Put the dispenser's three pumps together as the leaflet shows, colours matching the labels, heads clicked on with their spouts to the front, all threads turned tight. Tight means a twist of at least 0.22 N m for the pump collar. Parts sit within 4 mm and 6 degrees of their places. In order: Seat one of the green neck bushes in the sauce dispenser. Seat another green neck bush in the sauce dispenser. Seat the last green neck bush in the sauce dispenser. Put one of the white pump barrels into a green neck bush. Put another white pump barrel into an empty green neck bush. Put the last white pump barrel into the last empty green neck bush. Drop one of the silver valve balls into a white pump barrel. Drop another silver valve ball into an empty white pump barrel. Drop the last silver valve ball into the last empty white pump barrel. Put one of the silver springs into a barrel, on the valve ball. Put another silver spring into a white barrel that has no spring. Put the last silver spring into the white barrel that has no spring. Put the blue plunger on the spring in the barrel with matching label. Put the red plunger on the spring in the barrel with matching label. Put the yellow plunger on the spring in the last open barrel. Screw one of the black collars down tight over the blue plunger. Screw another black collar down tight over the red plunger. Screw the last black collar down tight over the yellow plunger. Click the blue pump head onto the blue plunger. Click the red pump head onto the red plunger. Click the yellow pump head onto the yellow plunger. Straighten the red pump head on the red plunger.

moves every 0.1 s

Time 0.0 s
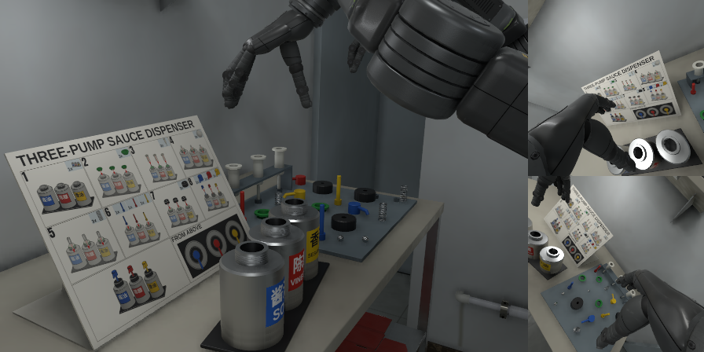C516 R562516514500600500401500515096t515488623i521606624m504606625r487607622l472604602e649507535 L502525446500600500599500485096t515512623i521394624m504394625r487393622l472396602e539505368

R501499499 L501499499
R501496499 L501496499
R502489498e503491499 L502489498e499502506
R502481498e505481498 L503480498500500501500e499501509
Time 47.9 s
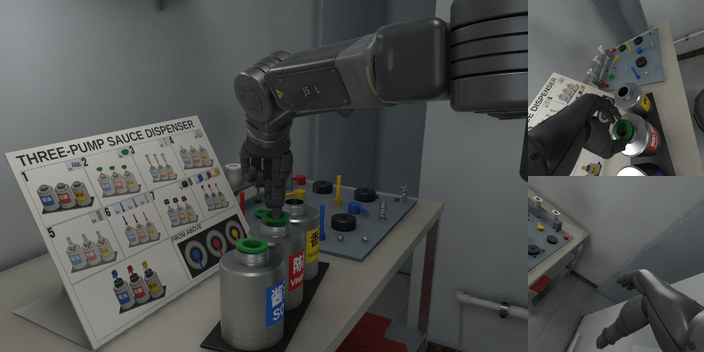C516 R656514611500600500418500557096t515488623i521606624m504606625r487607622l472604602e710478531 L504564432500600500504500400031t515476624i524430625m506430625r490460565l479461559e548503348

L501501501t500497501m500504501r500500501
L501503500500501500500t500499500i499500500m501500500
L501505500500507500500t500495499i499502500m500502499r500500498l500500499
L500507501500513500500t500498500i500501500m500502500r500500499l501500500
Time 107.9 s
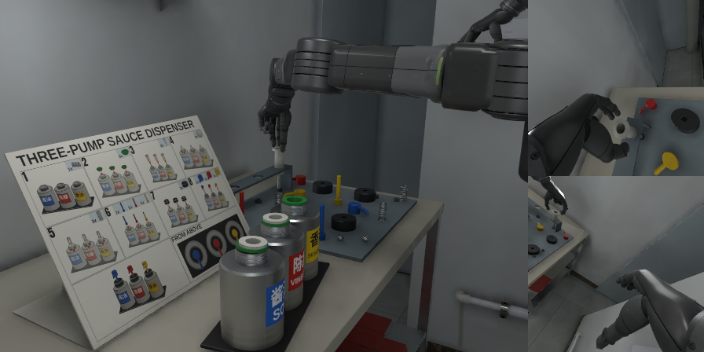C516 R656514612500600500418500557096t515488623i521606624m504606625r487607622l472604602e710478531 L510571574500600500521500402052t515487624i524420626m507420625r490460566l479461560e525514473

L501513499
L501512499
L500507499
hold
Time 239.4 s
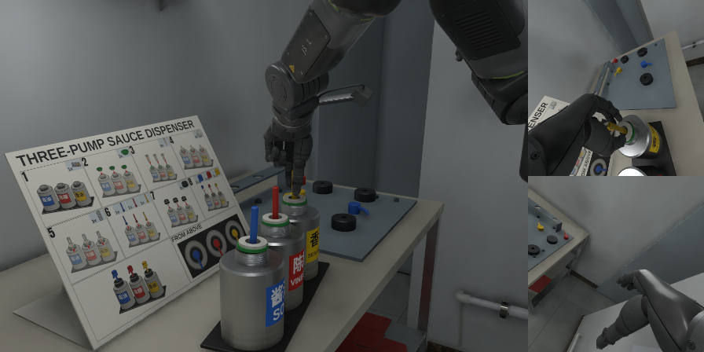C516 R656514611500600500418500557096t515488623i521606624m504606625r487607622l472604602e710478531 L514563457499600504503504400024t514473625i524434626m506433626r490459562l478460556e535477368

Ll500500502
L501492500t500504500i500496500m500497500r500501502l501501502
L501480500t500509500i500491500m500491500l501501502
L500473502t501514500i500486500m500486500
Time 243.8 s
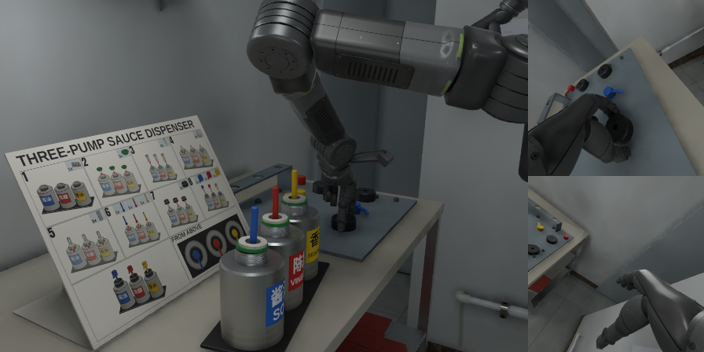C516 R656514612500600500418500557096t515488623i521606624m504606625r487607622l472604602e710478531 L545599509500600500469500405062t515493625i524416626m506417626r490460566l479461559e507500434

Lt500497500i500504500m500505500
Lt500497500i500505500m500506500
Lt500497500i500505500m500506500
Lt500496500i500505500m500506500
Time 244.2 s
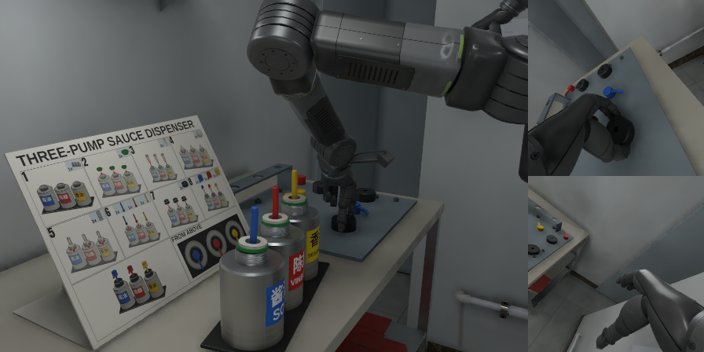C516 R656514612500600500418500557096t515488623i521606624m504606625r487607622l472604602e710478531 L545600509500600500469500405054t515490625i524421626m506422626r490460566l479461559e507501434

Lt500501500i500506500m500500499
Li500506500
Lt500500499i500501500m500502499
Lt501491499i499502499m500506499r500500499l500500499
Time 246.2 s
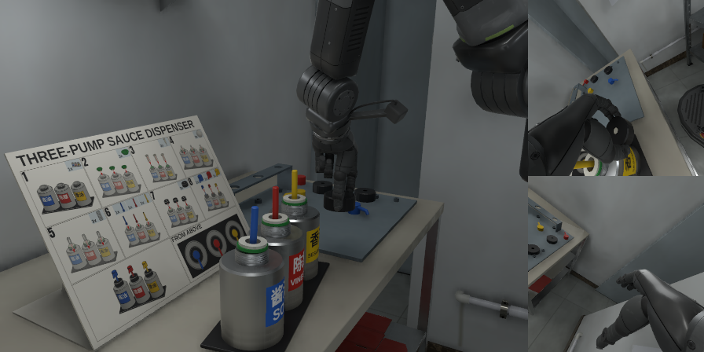C516 R656514612500600500418500557096t515488623i521606624m504606625r487607622l472604602e710478531 L533568456499600501469501405048t515490624i524427625m506426626r490458556l478458551e537451402

L475478453e528491465
L473478454e526503449
L471478454e525513442
L469478455e522519445
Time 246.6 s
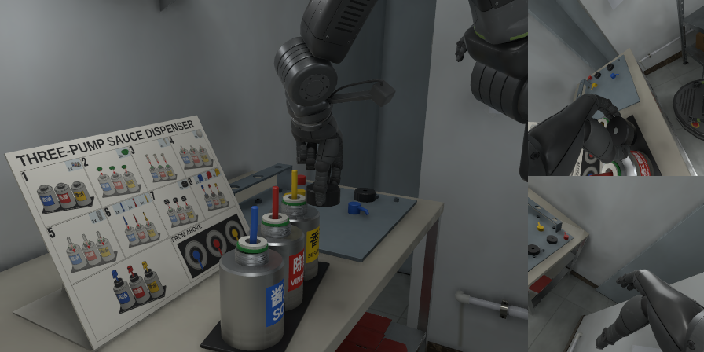C516 R656514611500600500418500557096t515488623i521606624m504606625r487607622l472604602e710478531 L523559438499600501469501405048t515490624i524427625m506426626r490457556l478458551e548452383

L467478456e518520455
L465478458e513519465
L463479460498500501500e506514479
L463482464
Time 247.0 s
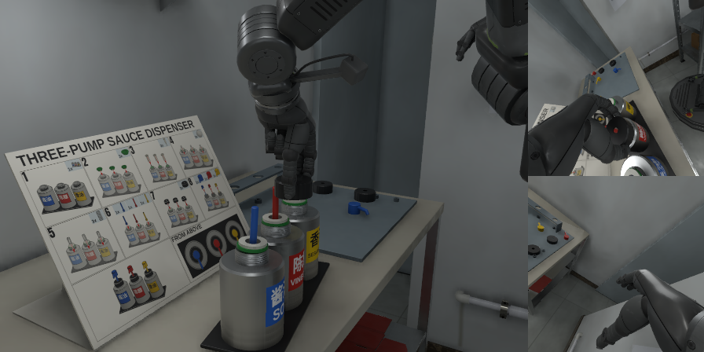C516 R656514611500600500418500557096t515488623i521606624m504606625r487607622l472604602e710478531 L510551421499600501469500405048t515490624i524427625m506426626r490457556l478458551e554459368

L465486468
L473495476
L482505485
L491515493
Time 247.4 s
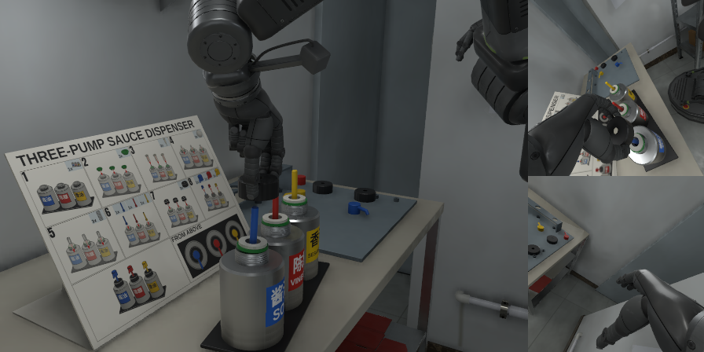C516 R656514611500600500418500557096t515488623i521606624m504606625r487607622l472604602e710478531 L498549410499600500469500405048t515490624i524427625m506426626r490457556l478458551e550463367

L497520498
L500518500
hold
hold
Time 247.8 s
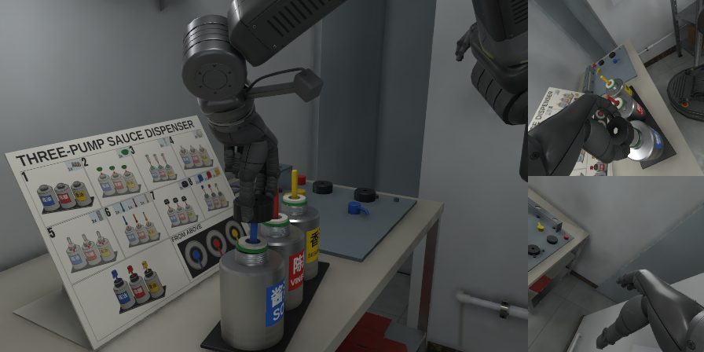C516 R656514611500600500418500557096t515488623i521606624m504606625r487607622l472604602e710478531 L497556409499600500469499405048t515490624i524427625m506426626r490457556l478458551e547466367

hold
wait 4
L501499502
hold
hold
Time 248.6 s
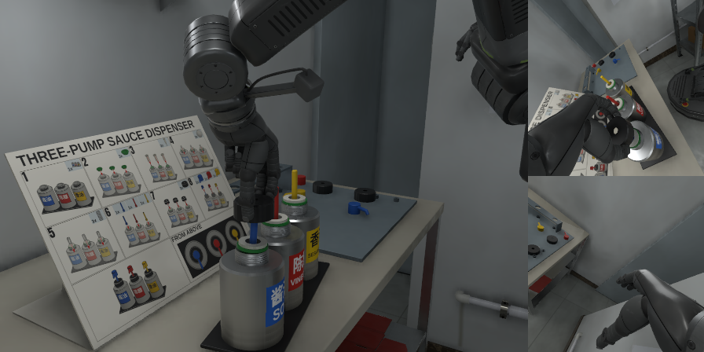C516 R656514611500600500418500557096t515488623i521606624m504606625r487607622l472604602e710478531 L497555410499600499469499405048t515490624i524427625m506426626r490457556l478458551e547465367

L500499501
hold
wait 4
L501502500501500500500
L502505499
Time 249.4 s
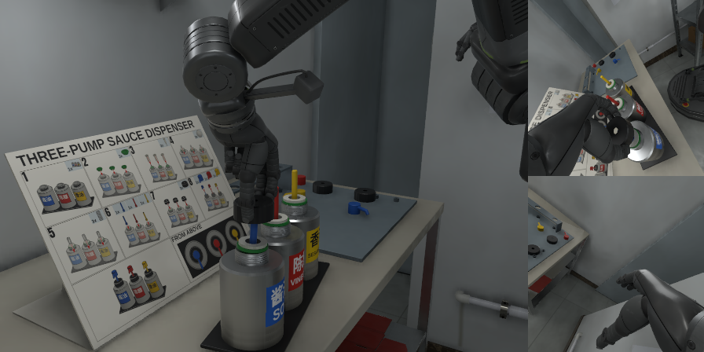C516 R656514611500600500418500557096t515488623i521606624m504606625r487607622l472604602e710478531 L497556410499600500469500405048t515490624i524427625m506426626r490457556l478458551e547466366

L502507499
L501506500
Lt500481498i500507499m499512496
hold
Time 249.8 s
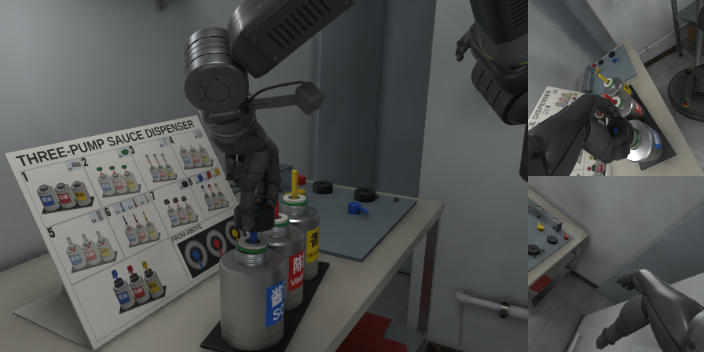C516 R656514611500600500418500557096t515488623i521606624m504606625r487607622l472604602e710478531 L497558409499600500469500405048t515490624i524427625m506426625r490457556l478458551e546467366

hold
L499505499
L497511498501500499500
L497516498
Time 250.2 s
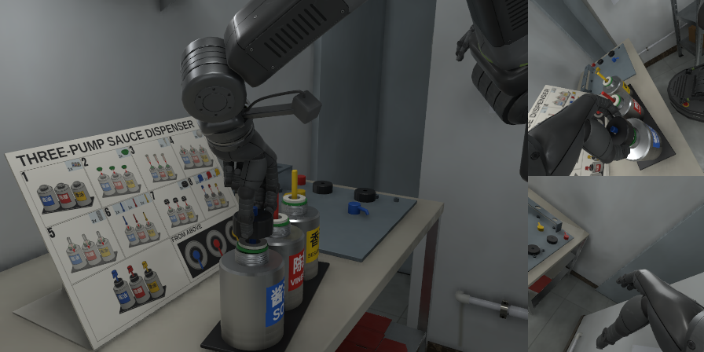C516 R656514611500600500418500557096t515488623i521606624m504606625r487607622l472604602e710478531 L497562409500600501469501405048t515490624i524427625m505426625r490457556l478458551e544469366

L498515499
L500512500
L501507501
L502504501500503501500
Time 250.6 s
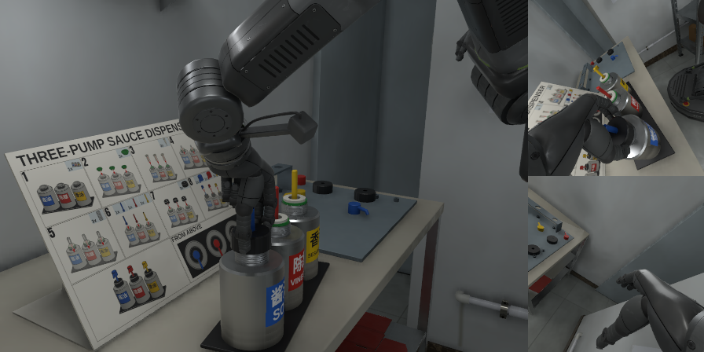C516 R656514611500600500418500557096t515488623i521606624m504606625r487607622l472604602e710478531 L496566409500600501469501405048t515490624i524427625m505426625r490457556l478458551e542471365

L502502501500507501500
L501501500500512500500
L501501500500517500500
L500501500500519500500
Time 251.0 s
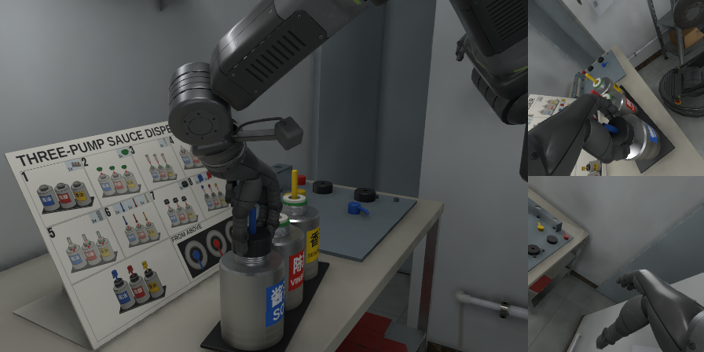C516 R656514611500600500418500557096t515488623i521606624m504606625r487607622l472604602e710478531 L497567409499600502451501413048t515490624i524427625m505426625r490457556l478458551e539473366

L501501500499520500500
L501500499499519500500e489509504
L501500499500518500500
L501500499500512500500
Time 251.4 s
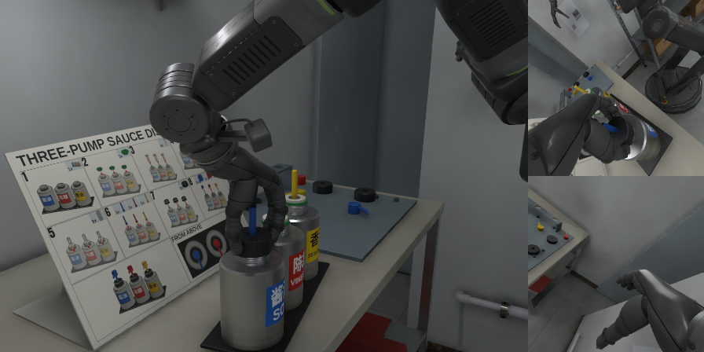C516 R656514611500600500418500557096t515488623i521606624m504606625r487607622l472604602e710478531 L497568408500600502431501428048t515490624i524427625m505426625r490457556l478458551e535477368

hold
L500500500
hold
hold
L501500500500507500500
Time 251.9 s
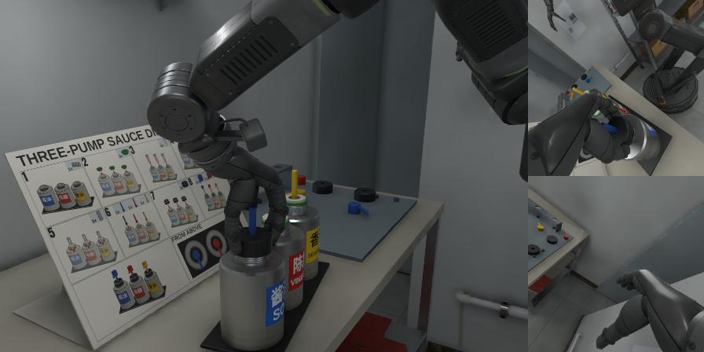C516 R656514611500600500418500557096t515488623i521606624m504606625r487607622l472604602e710478531 L497568408500600501429501430048t515490624i524427625m505426625r490457556l478458551e534477368

L501499500500515500500
L501499499500523500500
L500499499500528500500
L500499499500531500500
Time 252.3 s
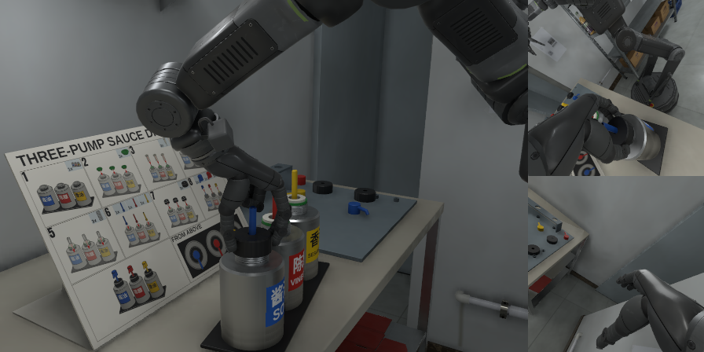C516 R656514611500600500418500557096t515488623i521606624m504606625r487607622l472604602e710478531 L497568408500600502410501457048t515490624i524427625m505426625r490457556l478458551e531479371

L500499499500530500500
L501499499500520500500
hold
L501498500
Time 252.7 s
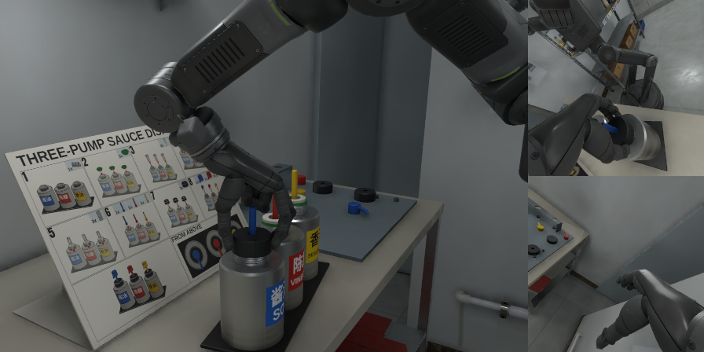C516 R656514611500600500418500557096t515488623i521606624m504606625r487607622l472604602e710478531 L497568407501600502402501479048t515490624i524427625m505426625r490457556l478458551e528481373

hold
hold
L498499501499500500500t499490499i499503499m500506498
L495498502t501500500i500501500m500501500
L495495502499500501500t500501500i500499500m500499500
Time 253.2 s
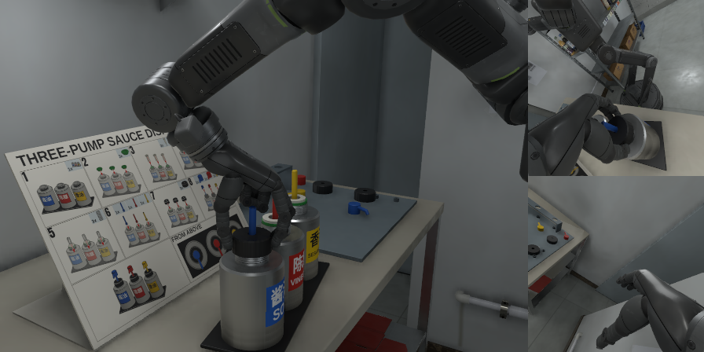C516 R656514611500600500418500557096t515488623i521606624m504606625r487607622l472604602e710478531 L496568407501600501402501479050t515489624i524425625m505424626r490457556l478458551e527481374

L498491500t500503500
L503486495t499503500i500500499m500500499
L509483490t500504500i500500499m500500499
L513488494t500505500i499490500m500493499r500502504l500501501
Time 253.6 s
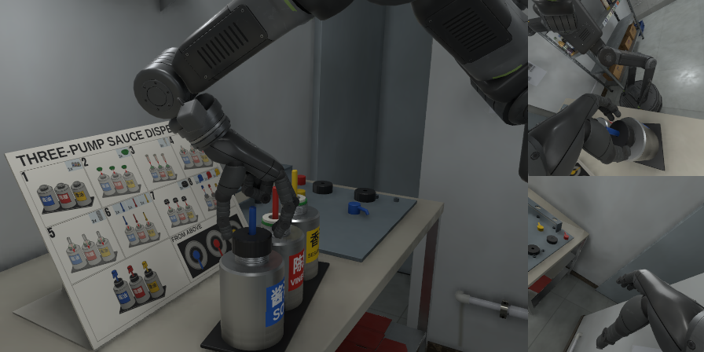C516 R656514611500600500418500557096t515488623i521606624m504606625r487607622l472604602e710478531 L497563405500600500402500479056t515493624i524423625m505421625r490457556l478458551e530478373

L513496502t500502500i499491500r500501503l501502505
L508502507t500499500m501494500r500502507l500501504
L502504508t500497500m501499500r500500504l500501503
L497504514r500500504l500500502
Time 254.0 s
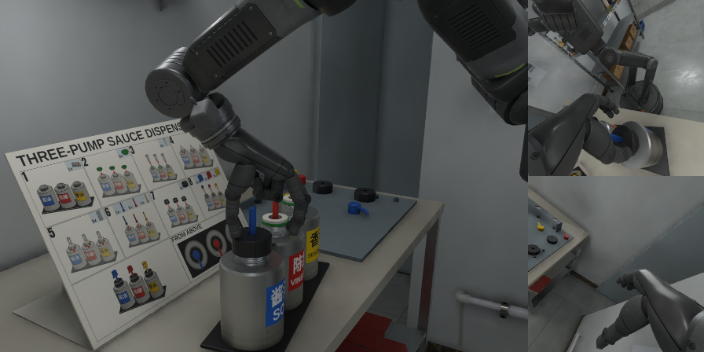C516 R656514611500600500418500557096t515488623i521606624m504606625r487607622l472604602e710478531 L500563407500600500402500479064t516494624i523415625m506415625r490459562l478460556e531477372

L496502521r500500502e489510505
L504501524t498497500r500500502l501500502e493508503
L516501521t497497500
L525501512r500501502l500500502
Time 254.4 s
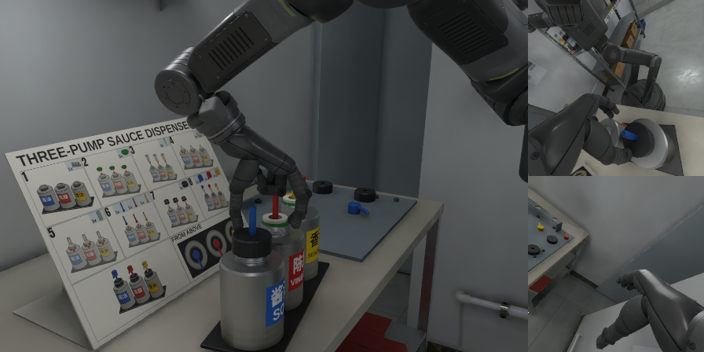C516 R656514611500600500418500557096t515488623i521606624m504606625r487607622l472604602e710479531 L502564416499600500402499479067t514497624i523415625m506415625r490459565l479460558e529479373

L529501501t498493500
L527501487t502491500
L520500476t507491501l501501501
L506500470t511494501
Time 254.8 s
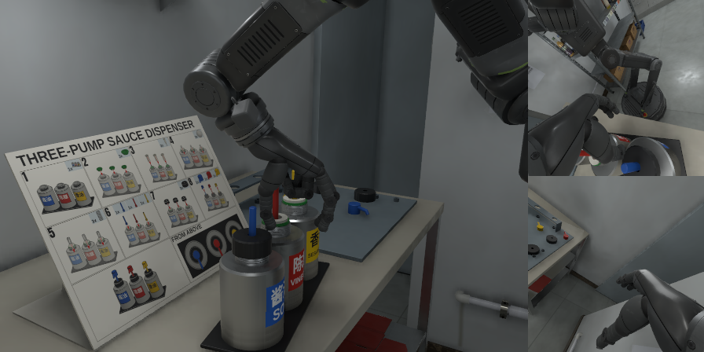C516 R656514612500600500418500557096t515488623i521606624m504606625r487607622l472604602e710478531 L511564411499600500402500480055t509485623i523415625m506415625r490460566l479461559e534474370

L493501470t512501501
L481501478t508504501
L473501489t505508501
L472501504t501509501
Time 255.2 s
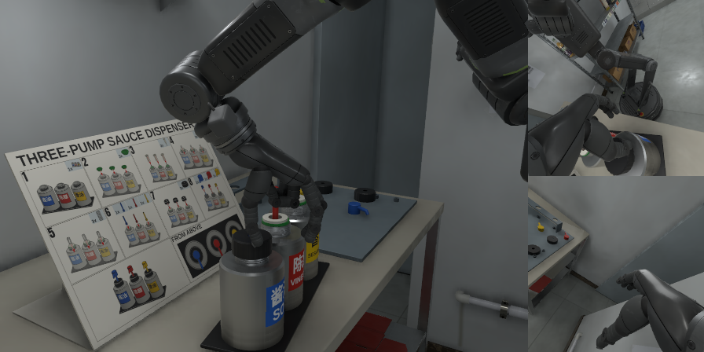C516 R656514611500600501418500557096t515488623i521606624m504606625r487607622l472604602e710478531 L504564403500600501402500479057t520487625i523415625m506415625r490460566l479461560e534475369

L476500515t498508500
L486500524t496507500
L497500529t494505500
L510500527t493502500
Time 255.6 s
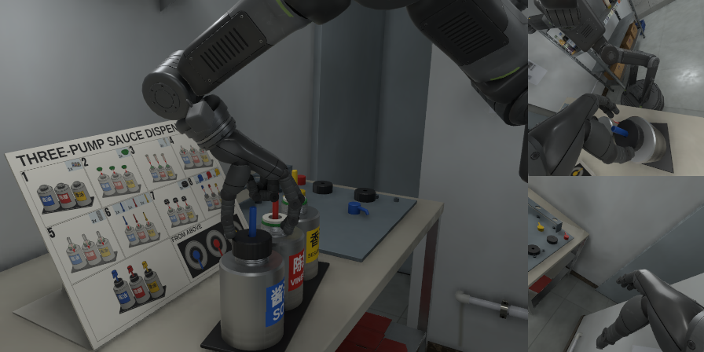C516 R656514611500600500418500557096t515488623i521606624m504606625r487607622l472604602e710478531 L499564412500600500402500479067t519497624i523415625m506415625r490460566l479461560e528479373

L520500521t493498500
L527500510t494495500e508495494
L530500498500500499500t497493500e513493490
L525500485t501491501
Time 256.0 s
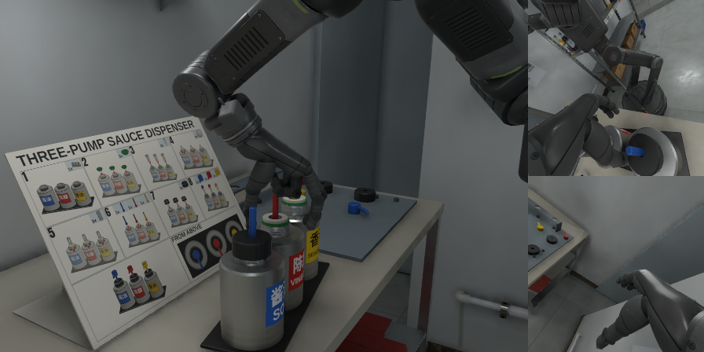C516 R656514612500600500418500557096t515488623i521606624m504606625r487607622l472604602e710478531 L508565415500600500402500480067t505497623i523415625m506415625r490460566l479461560e531477372

L517500476t507490501
L505500470t513493502
L492501470t515500501
L480501479t512505501
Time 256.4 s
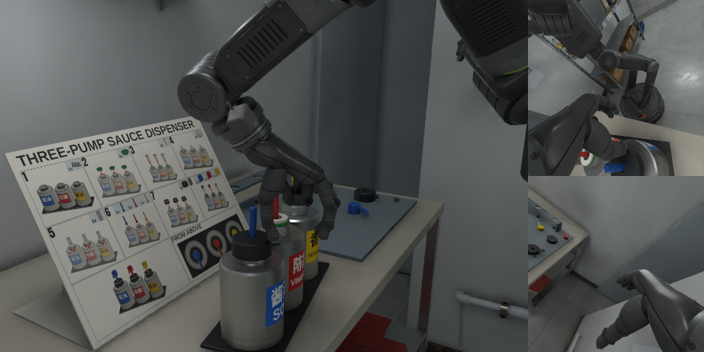C516 R656514611500600500418500557096t515488623i521606624m504606625r487607622l472604602e710479531 L509564405500600500402500480052t516482624i523415625m506415625r490460566l479461560e536474369

L472501490t507509500
L472501505t503511500
L477501516t499509500
L488500525t495504500
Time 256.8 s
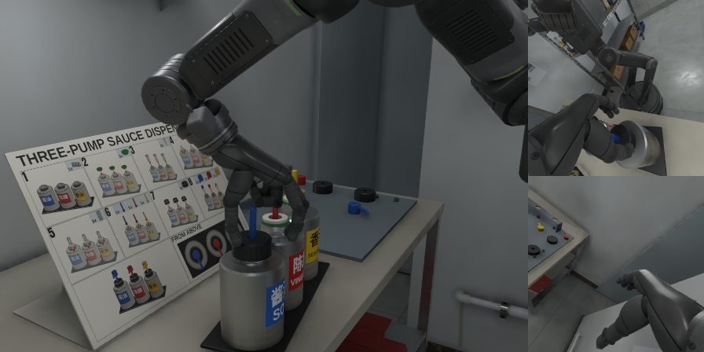C516 R655514611500600500418500557096t515488623i521606624m504606625r487607622l472604602e710478531 L499565407501600500402501479062t523492624i523415625m506415625r490460566l479461560e530479372

L499499528t493502500
L512499525t491499500
L522500519t493497500
L526500506t495495500
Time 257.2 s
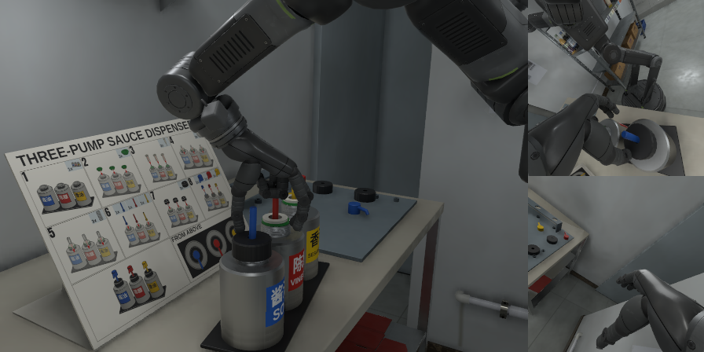C516 R656514611500600500418500557096t515488623i521606624m504606625r487607622l472604602e710479531 L503565416500600500402500479068t513498624i523415625m506415625r490460566l479461560e528479374

L525500495
L517500491t502492501
Lt508492501
Lt511494502
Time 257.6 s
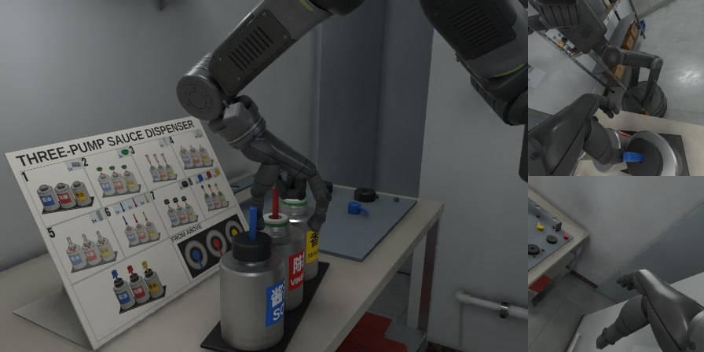C516 R656514612500600500418500557096t515488623i521606624m504606625r487607622l472604602e710479531 L508565415500600500402500480062t505491623i523415625m506415625r490460566l479461560e532476372

Lt513495501
Lt515496501
Lt517498501
Lt517499501
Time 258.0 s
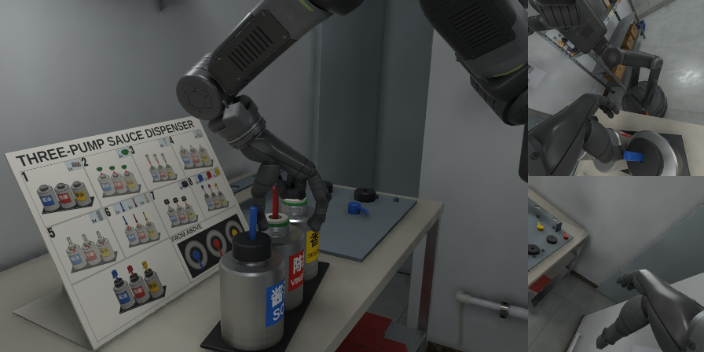C516 R656514612500600500418500557096t515488623i521606624m504606625r487607622l472604602e710478531 L508565415500600501402500480058t508488624i523415625m506415625r490460566l479461560e532476372

Lt518501501
Lt518502501
Lt519503500
L502499495t519504500e502501496
